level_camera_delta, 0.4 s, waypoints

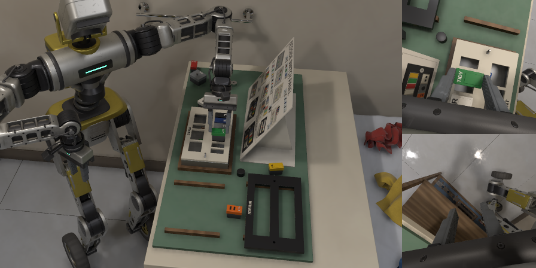R -367 1181 1113, 0 100 0, -80 0 60, 40. L 71 1183 1328, -4 89 -44, -99 1 11, 47. Base. Camera 1311, 1 67 74, 100 -1 0

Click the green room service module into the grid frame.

R500500500 L499509498500501501490 B500500500
